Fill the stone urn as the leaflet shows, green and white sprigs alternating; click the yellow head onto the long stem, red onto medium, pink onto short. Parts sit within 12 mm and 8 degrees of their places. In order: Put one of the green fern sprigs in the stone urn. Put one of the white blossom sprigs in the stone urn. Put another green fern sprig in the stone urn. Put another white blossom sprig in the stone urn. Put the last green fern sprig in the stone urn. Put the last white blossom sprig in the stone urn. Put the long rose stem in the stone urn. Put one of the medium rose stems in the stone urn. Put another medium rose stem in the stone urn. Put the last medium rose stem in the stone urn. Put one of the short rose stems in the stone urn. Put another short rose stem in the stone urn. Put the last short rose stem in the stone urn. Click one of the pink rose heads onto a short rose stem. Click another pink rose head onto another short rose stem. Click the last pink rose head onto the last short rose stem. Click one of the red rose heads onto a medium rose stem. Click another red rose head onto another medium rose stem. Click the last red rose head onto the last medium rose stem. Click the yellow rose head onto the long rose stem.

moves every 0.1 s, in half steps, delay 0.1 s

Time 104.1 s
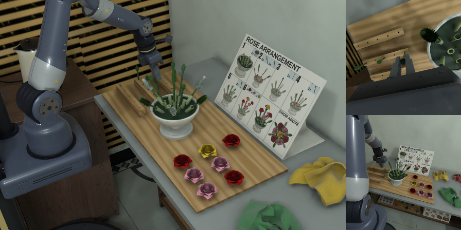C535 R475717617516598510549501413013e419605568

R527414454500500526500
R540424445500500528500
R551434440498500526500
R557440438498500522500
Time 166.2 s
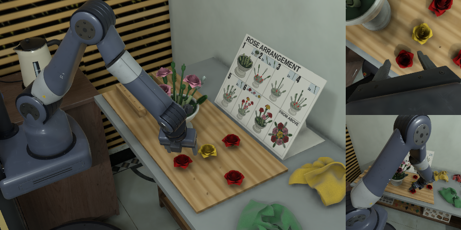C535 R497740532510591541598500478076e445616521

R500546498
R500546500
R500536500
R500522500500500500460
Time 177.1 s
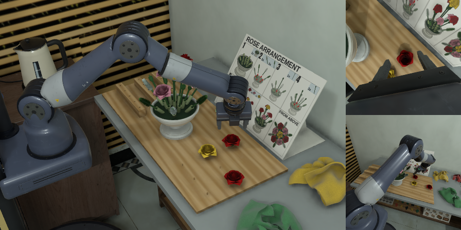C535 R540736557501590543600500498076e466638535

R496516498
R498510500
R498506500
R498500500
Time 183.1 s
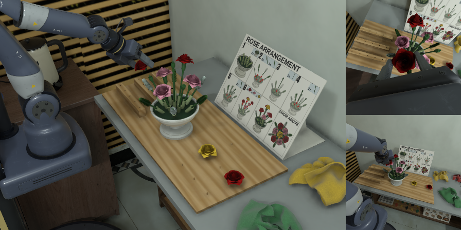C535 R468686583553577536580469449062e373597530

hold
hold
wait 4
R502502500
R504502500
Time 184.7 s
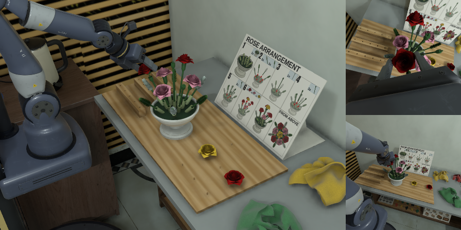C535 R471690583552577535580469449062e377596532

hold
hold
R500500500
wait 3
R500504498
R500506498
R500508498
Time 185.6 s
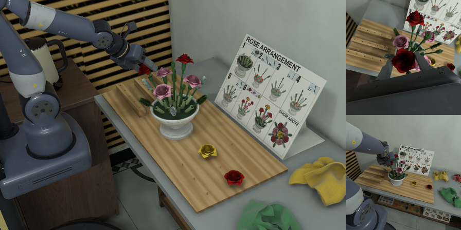C535 R471690583553577536580469449062e378596533

R502510500500500502500
R504510500
R506510498
R504510498
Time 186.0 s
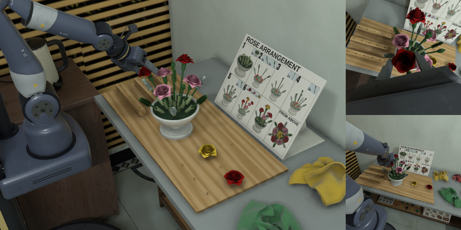C535 R471692583552578535580470449062e379595534

R504510500
R506514500
R508518499
R500500498
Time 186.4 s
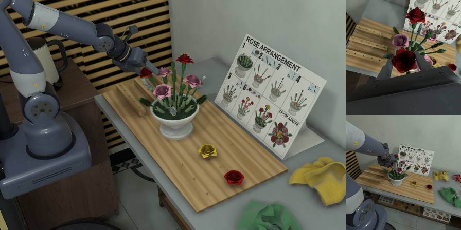C535 R472693583553577536580469449062e381595534

hold
hold
hold
hold
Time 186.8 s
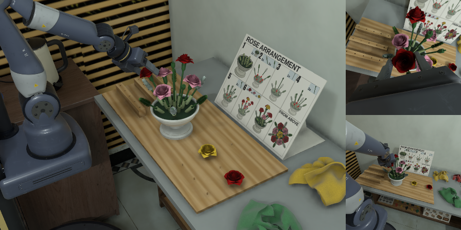C535 R472693583552578535580470449062e380595534

hold
R500500500500500500510
R498498500500500500507
hold
hold
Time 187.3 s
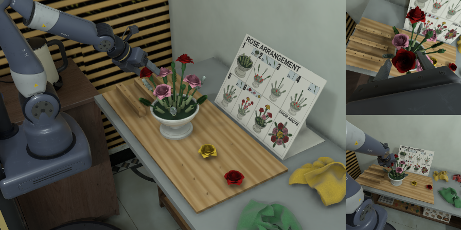C535 R472693583552578535580470449072e380595534

hold
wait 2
R490472497500500500507
R480444497
R479426486
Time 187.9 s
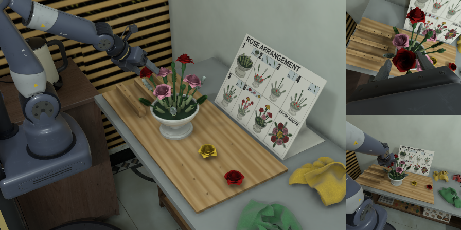C535 R471691583552578535580470449075e377596533

R486420475
R510430453
R535452432500502502500
R558486422502508506500
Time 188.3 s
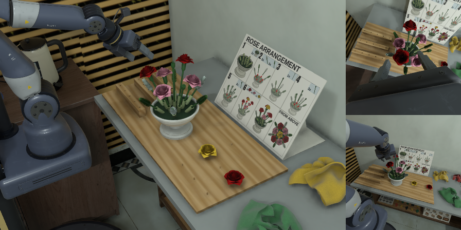C535 R468674577552578536580470449076e364599529

R570514421501514510500
R574534425501518512500
R574546427501520514500
R571552433501520516500
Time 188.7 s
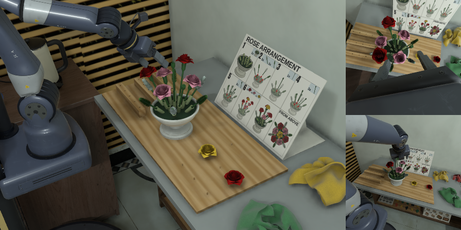C535 R482675560550581532577476441076e375596537

R571558433501522518500
R569560435499524516500
R569562437499524516500
R567564439501524516500
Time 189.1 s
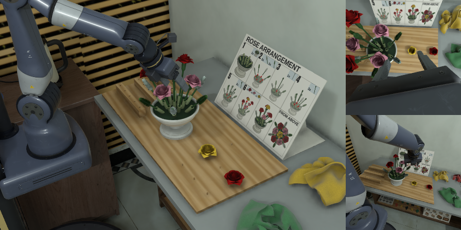C535 R496686547544586527571485431076e398595537

R565566441501524516500
R564566443501522516500
R562568442501520516500
R562570444501518512500
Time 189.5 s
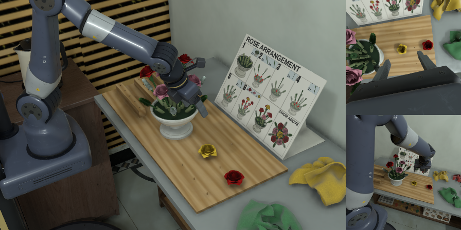C535 R512702533536591520558495419076e421601532

R560570444499514510500
R560572446500508506500
R558572448500504502500
R556574452
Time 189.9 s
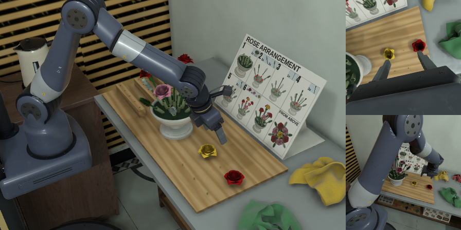C535 R526717520529594517550500413076e441612526

R549572456
R537560467
R524548478
R513532489
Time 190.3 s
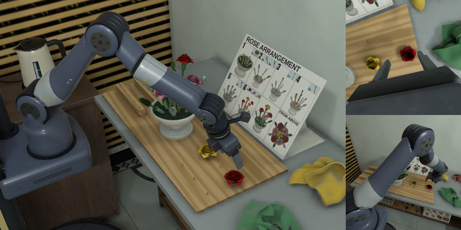C535 R536731512529594517549501413076e455626519

R504522496
R500516500
R498512500
hold
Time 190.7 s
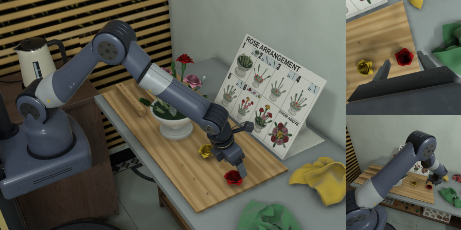C535 R538739509529594517549500413076e458630518

hold
hold
hold
R498498502
R496498502
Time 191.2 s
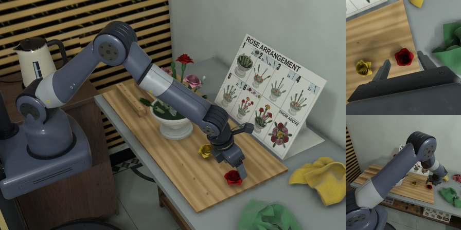C535 R538740509530594517549500413076e458630518

hold
hold
hold
R498516502
R498534502
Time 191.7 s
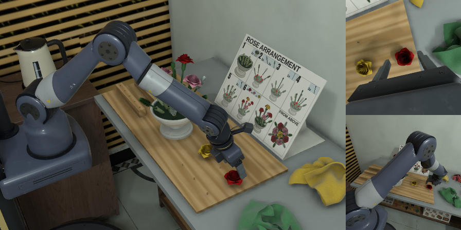C535 R538740509530594517549500413076e458630518

R498544500
R498544500
R498534500
R498520500500500498460
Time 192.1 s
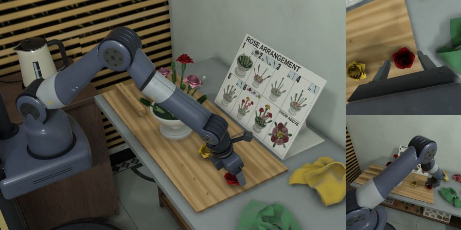C535 R538747510529594517549500413076e461635517

R498508500500500498460
R498504500500500500460
R500500500500500500460
R498500500500500500490
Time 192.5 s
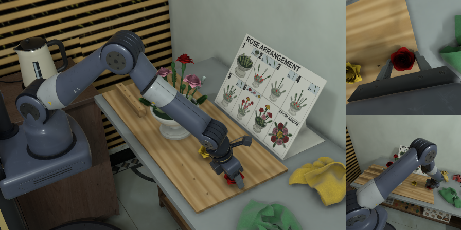C535 R538752510530594517549500413060e462636516

R498500502500500500490
R498500502500500500490
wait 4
R498470500
R496438504
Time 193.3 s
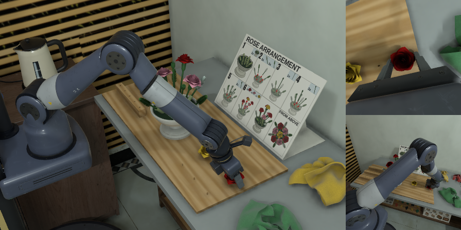C535 R538751510530594517549500413059e462636516

R487416519502500502500
R475410536506500504500
R464410548510500505500
R460414555512500507500
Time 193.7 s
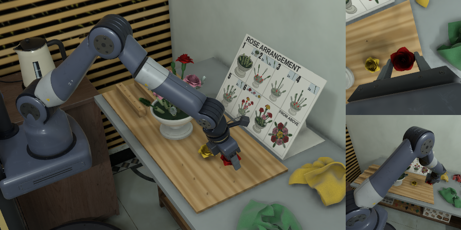C535 R534733515528594519549503413059e455626520

R460418559513500509500
R457418561515500509500
R455418561515500509500
R455420563516500507500
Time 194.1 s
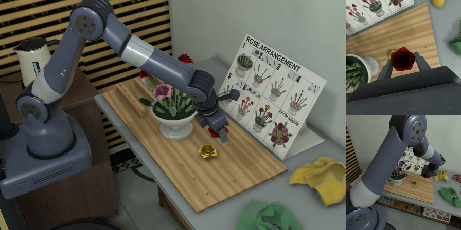C535 R525715528523593529548515413059e444615525

R455420565516500507500
R455422565515500509500
R455422565515498509500
R455426565514498507500
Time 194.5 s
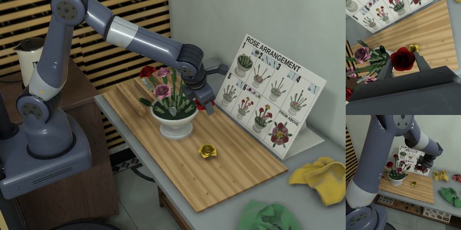C535 R516698542518590539546527416059e432606531

R453432567510500505500
R455442565508500505500
R464466555
R473492542
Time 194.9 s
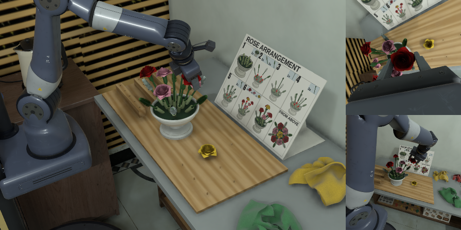C535 R506684556514588545546534418059e421600535

R484508525
R491514513
R498516506
R498512502
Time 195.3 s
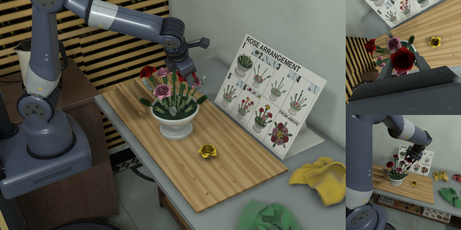C535 R503686561514588545546535418059e417599537

hold
R498500500
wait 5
R500500498
hold
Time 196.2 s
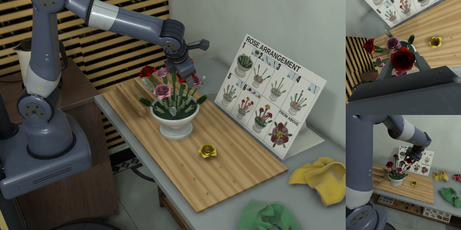C535 R503688562514588545546535418059e418599537

hold
hold
R498508504502500500500
R498518506
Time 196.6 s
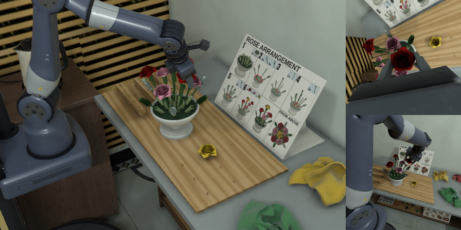C535 R503688561514588545546535418059e418600537

R498516506502500500500
R498508504
R498504500
hold
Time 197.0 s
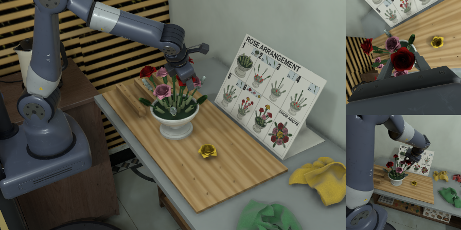C535 R503691563514588546545536418059e419600537

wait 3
R498500500
R496502502
R496506504
R496508504
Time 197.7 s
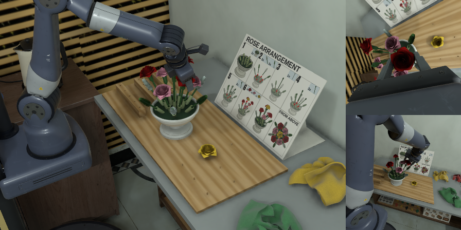C535 R502691563514588546545536418059e419600537

R496510502
R496510502
R498510504
R498510504
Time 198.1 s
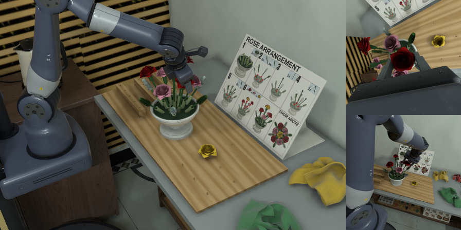C535 R502693563514588546545536418059e420600537

R496512504
R496516506
R496520506
R500498500
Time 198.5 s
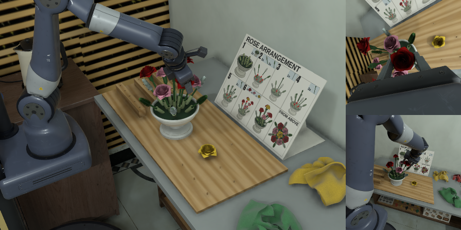C535 R502694564515587546546536418059e420600537

hold
hold
R498500500
hold
hold
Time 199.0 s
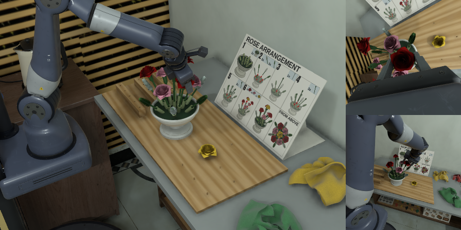C535 R502694564514588546545536418059e420600537

R498498498500500500510
R498498498500500500507
hold
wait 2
R505472490500500500510
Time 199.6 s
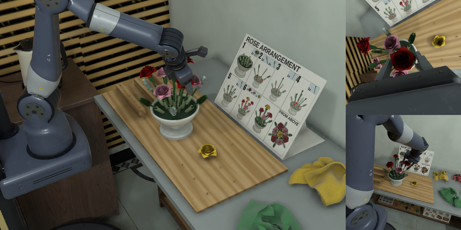C535 R502694564514588546545536418066e420600537

R509444481
R518430467
R531432458
R548458443
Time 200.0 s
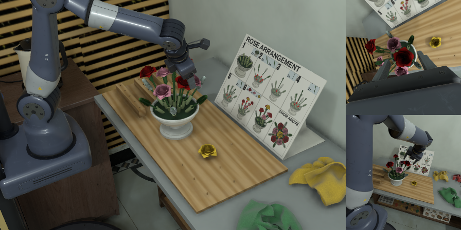C535 R504684560514588546545536418076e418599536

R559492432
R561532432
R554564444
R543584457496498498500
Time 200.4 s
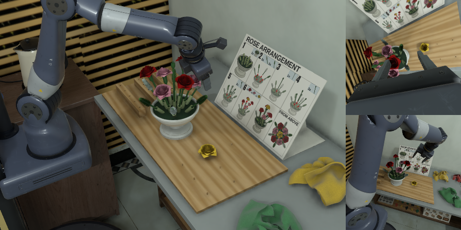C535 R516681546514587546545536419076e428604532

R533594466494496494500
R522598478489492487500
R511602487483490483500
R500604500482486479500
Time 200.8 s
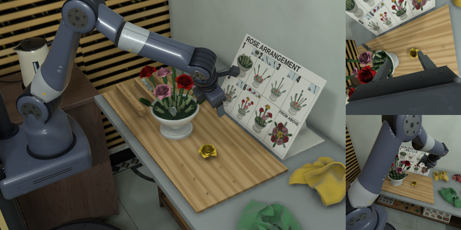C535 R524702538516589543550530419076e440611528

R489604509480484476500
R481596519482486479500
R476586526483488481500
R480568525487492487500
